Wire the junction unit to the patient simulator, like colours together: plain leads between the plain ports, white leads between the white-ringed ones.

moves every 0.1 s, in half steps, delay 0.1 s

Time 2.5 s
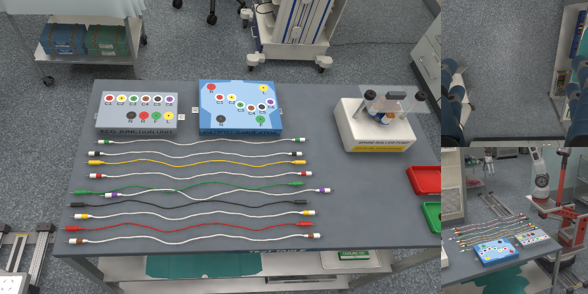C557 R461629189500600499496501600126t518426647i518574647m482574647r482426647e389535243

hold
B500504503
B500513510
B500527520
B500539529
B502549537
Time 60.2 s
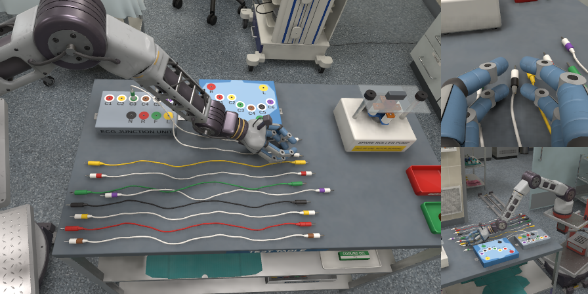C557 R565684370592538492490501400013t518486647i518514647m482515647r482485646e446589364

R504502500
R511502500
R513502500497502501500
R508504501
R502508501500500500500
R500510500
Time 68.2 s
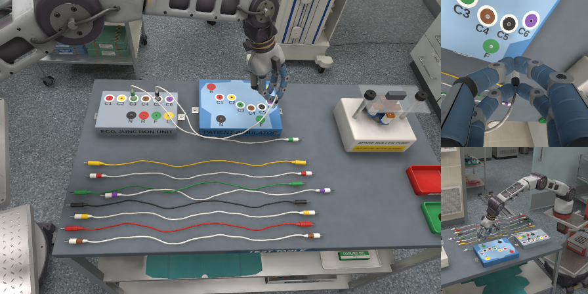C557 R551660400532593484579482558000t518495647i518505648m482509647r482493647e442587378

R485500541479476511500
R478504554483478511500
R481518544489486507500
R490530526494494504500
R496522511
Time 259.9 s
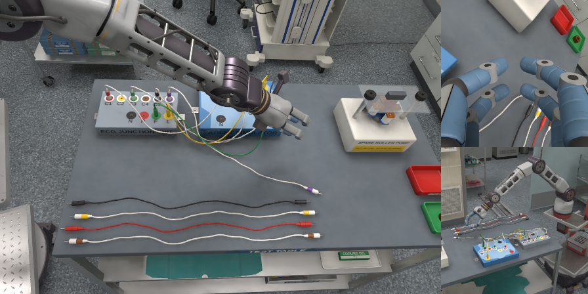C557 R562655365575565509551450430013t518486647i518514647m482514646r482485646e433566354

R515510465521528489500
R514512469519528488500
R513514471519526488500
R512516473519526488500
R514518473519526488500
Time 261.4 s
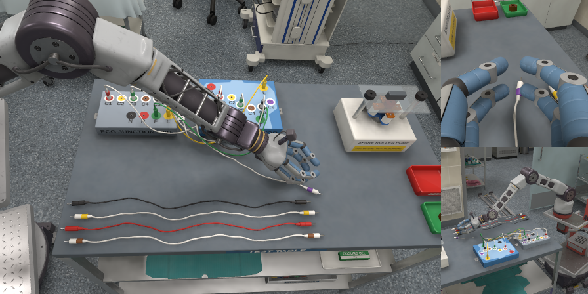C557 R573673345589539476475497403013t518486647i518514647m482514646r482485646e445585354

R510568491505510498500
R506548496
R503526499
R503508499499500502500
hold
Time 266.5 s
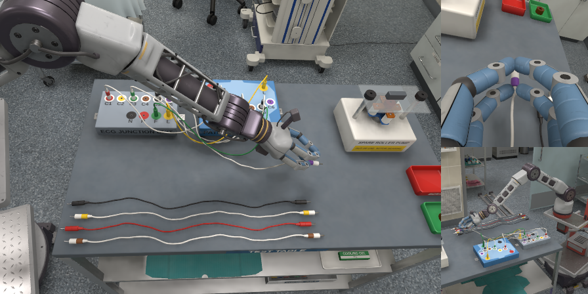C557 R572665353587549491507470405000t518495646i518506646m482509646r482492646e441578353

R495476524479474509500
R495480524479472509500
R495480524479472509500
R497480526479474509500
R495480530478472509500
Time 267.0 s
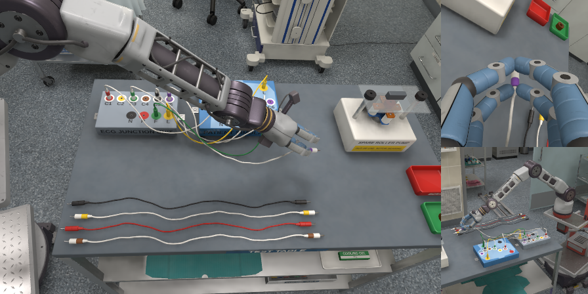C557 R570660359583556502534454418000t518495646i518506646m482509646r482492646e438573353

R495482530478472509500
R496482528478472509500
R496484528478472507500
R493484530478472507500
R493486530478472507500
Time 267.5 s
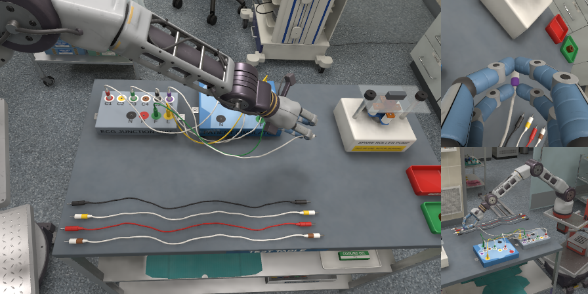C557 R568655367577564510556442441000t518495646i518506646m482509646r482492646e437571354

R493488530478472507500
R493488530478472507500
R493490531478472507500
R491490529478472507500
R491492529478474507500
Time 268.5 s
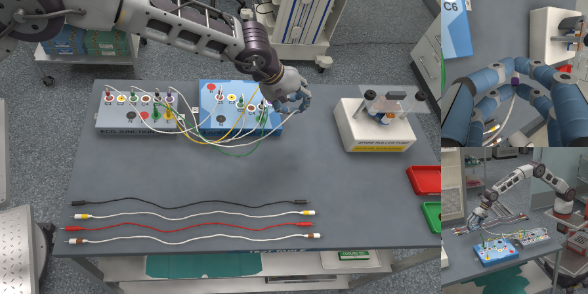C557 R563650383561578515578438506000t518495646i518506646m482509646r482492646e436572360

R491496529476474506500
R490496528476474506500
R490498528476474506500
R489498530476474506500
R490498528476474506500
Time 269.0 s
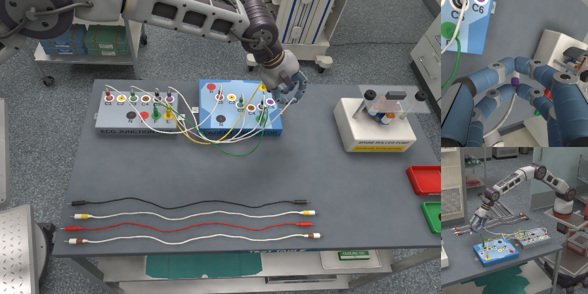C557 R560649391553584511576448538000t518495646i518506646m482509646r482492646e437574365

R490498528476474506500
R490502528476474506500
R490502528476474506500
R490502528476474508500
R490502528476474508500
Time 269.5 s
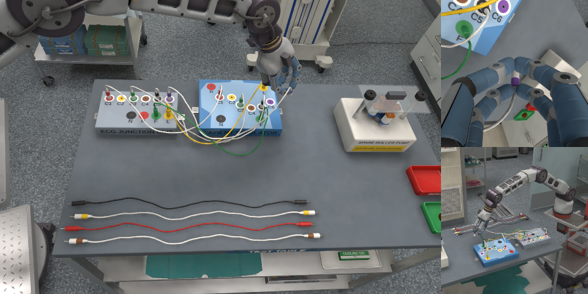C557 R557650398546589503565464566000t518495646i518506646m482509646r482492646e438578371

R491506529476474508500
R491506529476476508500
R489512530476476508500
R487522534476476508500
R487544542479478509500
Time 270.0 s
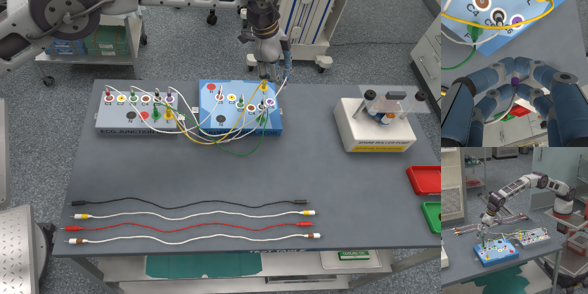C557 R554651406540592492549486586000t518495646i518506646m482509646r482492646e440586379

R490556539486484510500
R494552523492492505500
R499538508497498503500
R499518502
R500506500
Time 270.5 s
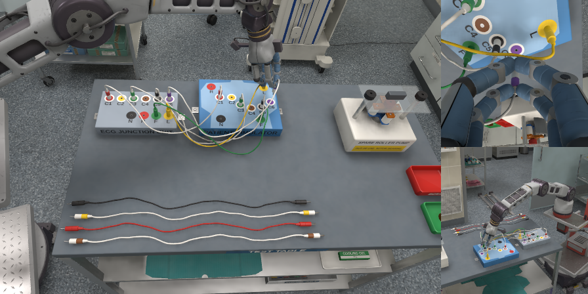C557 R551663413535593486538500592000t518495646i518506646m482509646r482492646e443596386

hold
hold
hold
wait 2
R501504503499500502500
R500508504497500503500
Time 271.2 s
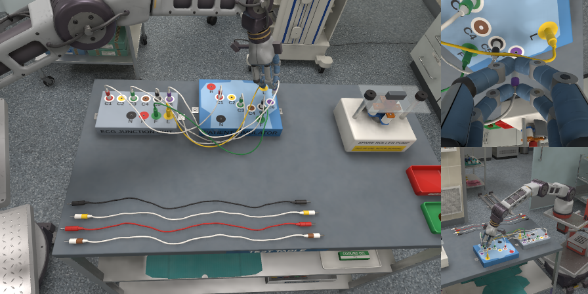C557 R551664413535593486538500592000t518495646i518506646m482509646r482492646e443596386

R500512504497500503500
R500510504497500503500
R501512503
R501512503500500500500
R500508500
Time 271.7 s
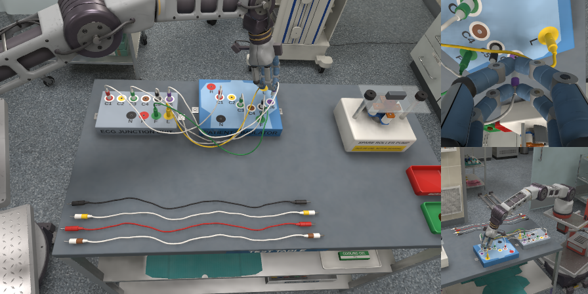C557 R552667414532593483538503592000t518495646i518506646m482509646r482492646e444603387

R500512500
R500512500
R500510500
R500510500
R500512500
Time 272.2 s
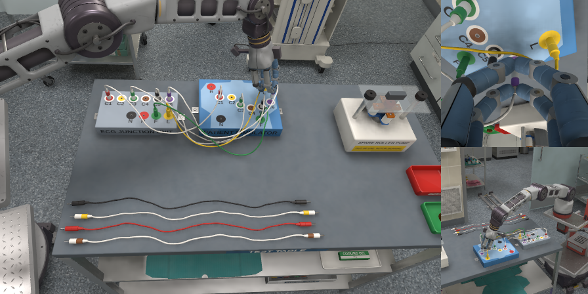C557 R552670414532593484538503592000t518495646i518506646m482509646r482492646e444603387

R500510500
R500506500
R500506500
hold
R500504500
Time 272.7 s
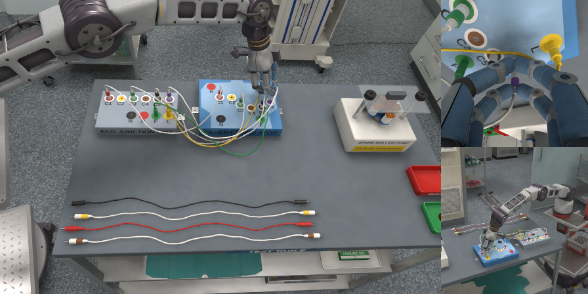C557 R552672414532593484538503592000t518495646i518506646m482509646r482492646e445603387

R500506500
hold
R500506500
R500508500
R500508500
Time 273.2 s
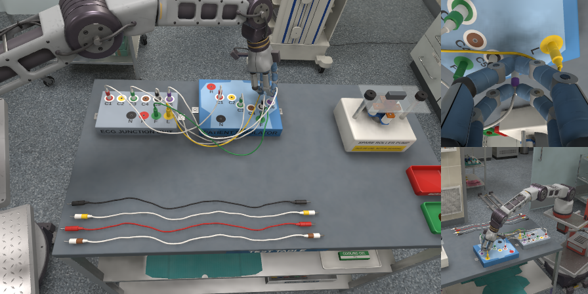C557 R552673414533593484538502592000t518495646i518506646m482509646r482492646e445603387

hold
hold
R500508500
R500512500
R498516499
R497518501
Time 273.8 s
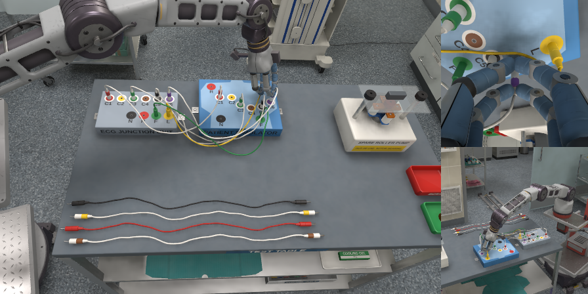C557 R552673414533593484538502592000t518495646i518506646m482509646r482492646e445603387

R500516500
R500518500
R498522499
R498524499
R498526499t500505498i500493497m500492497r500508497
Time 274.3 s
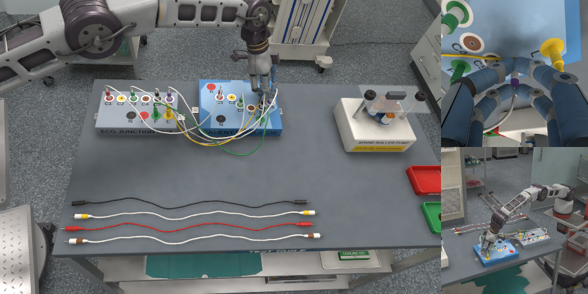C557 R552675414534593484538502592000t518495646i518506646m482508646r482492646e445603388

R498530499
R498532499
R499528497
R499528497
hold
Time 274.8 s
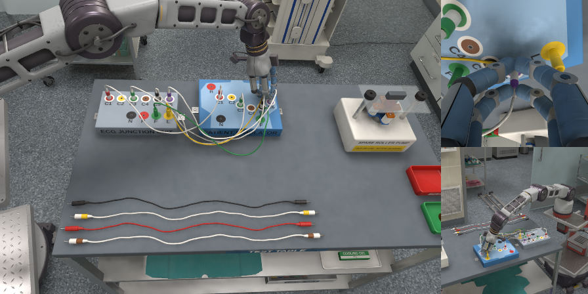C557 R552676414534593484538502592000t518495646i518506646m482508645r482491645e445604388

R498528499
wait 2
R502502501500500500500
hold
Ri500492497r500510497
Rt500506497i500490496m500491497r500512496
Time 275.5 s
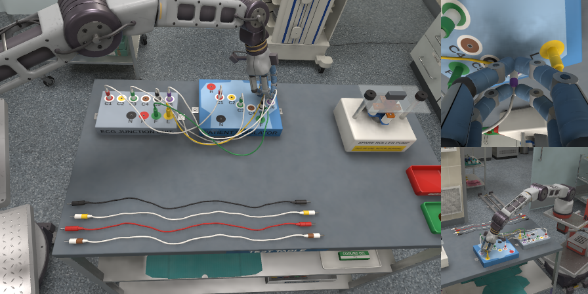C557 R552676415535592483539502592000t518495646i518506646m482508646r482490646e444603388

Rt500507497i500489495m500490496r500513495
R500500500500500500500t500508496i500488494m500488495r500514494
Rr500515494
Ri500488494
Rt500508496
R500500500
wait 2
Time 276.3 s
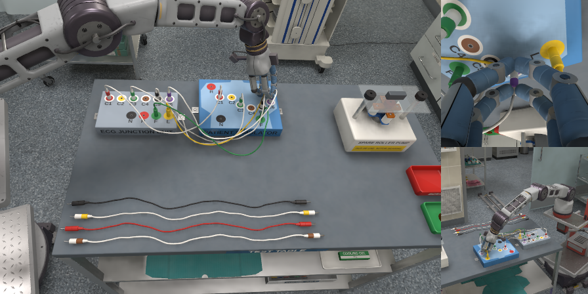C557 R552675415535592483539502592000t518495646i518506646m482508646r482491646e444602388

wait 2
Rt500506497i500491496m500490496r500511495
Rt500499499i500499498m500498498r500504498
Rt500492500i500507500m500505500r500497500
Rt500492501i500508501m500507501r500495500
Rm500507501r500495500
Ri500504501m500503500r500496500
Rt500499500m500501500r500498500
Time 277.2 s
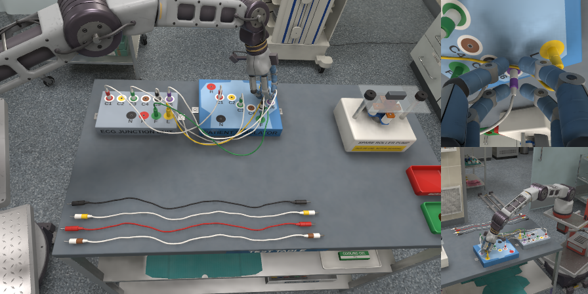C557 R552676415535592483539502592011t518486647i518513646m482515647r482486646e444602388

hold
R491490501500500504500
R480476501502500505500
R475458499507506498500r500500501
R477442494514518490500
R483444487519524488500
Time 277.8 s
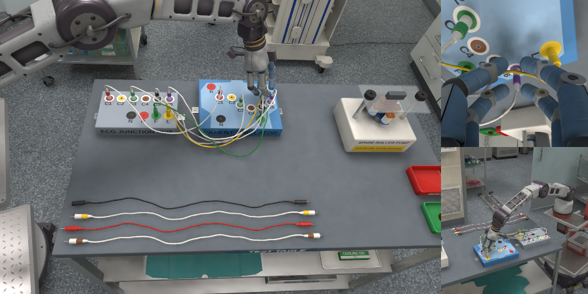C557 R548671415534593485540500592012t518486647i518514647m482515647r482485646e442595387

R491456479521526489500r500501500
R497468473521528489500
R503474469519528488500
R506482466519528488500
R508486467521528489500
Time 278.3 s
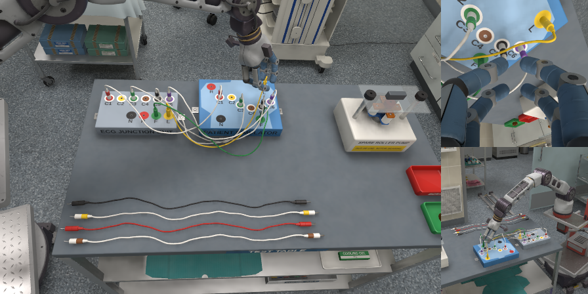C557 R547659409542591493560478577012t518486647i518514647m482515647r482486647e435578380

R509490463521528489500
R509494463521528489500
R508494462521528489500
R510494461521528491500
R510496461521526491500
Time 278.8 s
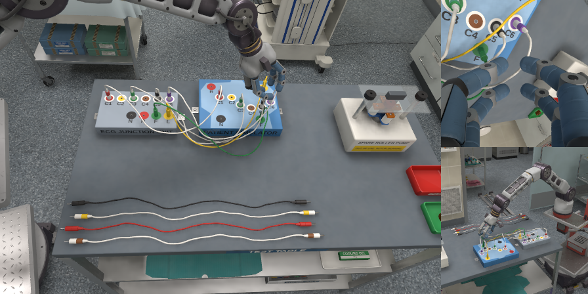C557 R549656399550586499574457552012t518486647i518514647m482515647r482486647e432571373

R508498460521526489500
R508496462523528489500
R508498460522528491500
R508500460522526491500
R508500460523526489500
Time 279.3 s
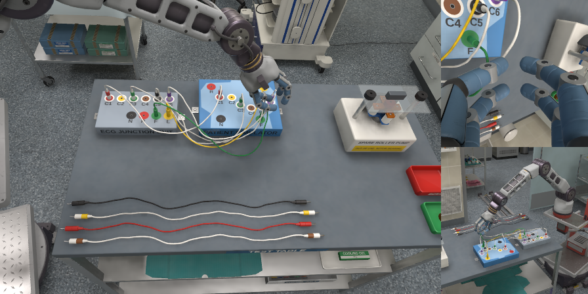C557 R552655389558581503579443521012t518486647i518514647m482515647r482486647e431567367

R509500459523526489500
R508500460523526489500
R509500459523526489500
R506502460524526492500
R507500458524524492500
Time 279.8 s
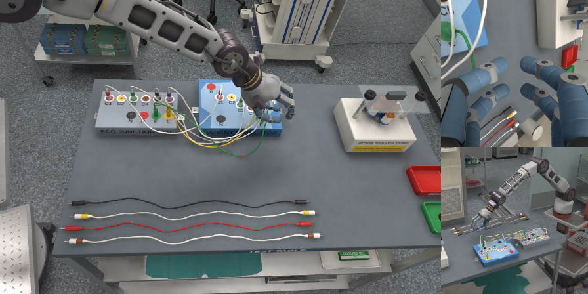C557 R555655378567574505574434488012t518486647i518514647m482515647r482486647e430564361

R507500458525524490500
R507502458526524488500
R507504458525524490500
R508504456525524490500
R506504455525524490500
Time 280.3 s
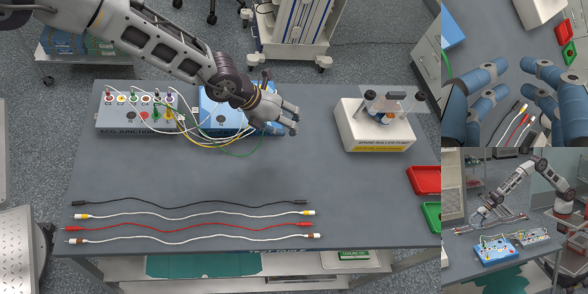C557 R557655366574567506562435456012t518486647i518514647m482515647r482486647e430563355

R505504457528524489500
R506508455528524489500
R506510455528522489500
R506512455529522490500
R507516458529522490500
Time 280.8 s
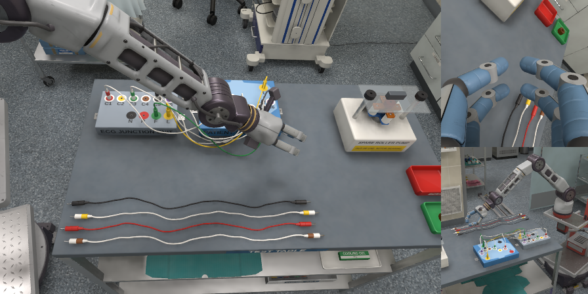C557 R559657354582558505543445428012t518486647i518514647m482515647r482486647e431564349

R507520458529522490500
R506522462529520490500
R506524462530520488500
R505528463530520488500
R504534465529520490500
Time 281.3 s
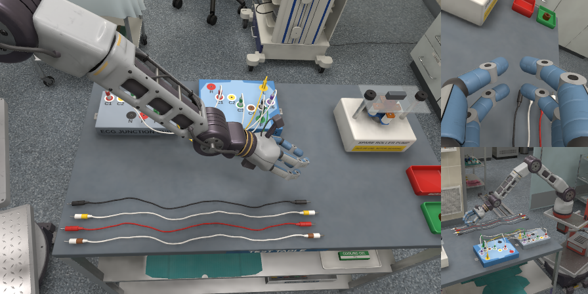C557 R561662343588548503522466408012t518486647i518514647m482515647r482486647e435569344

R506536468531518490500
R506542472532518488500
R507556475527516491500
R509576476523512496500
R510576480516508497500
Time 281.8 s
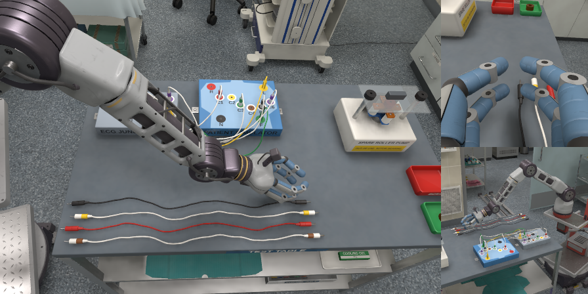C557 R563673335592539501504493400012t518486647i518514647m482515647r482486647e442578340

R508560490506504500500
R505534498
R502512501
hold
hold
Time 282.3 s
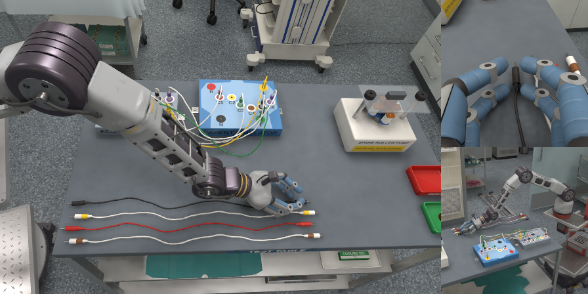C557 R565686332592539500500500400012t518486647i518514647m482515647r482486647e447588338

hold
R500498500
R504494500498498499500
R507492498498496499500
R507492498499496497500
R505494498501496498500
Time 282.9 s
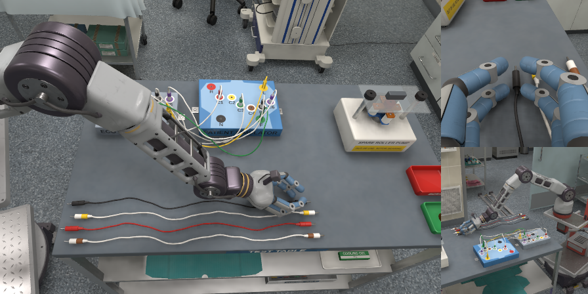C557 R566685332592539502502499400012t518486647i518514647m482515647r482486647e447588338

R503500499
R500506500
R500512500
R500512500
R500510500
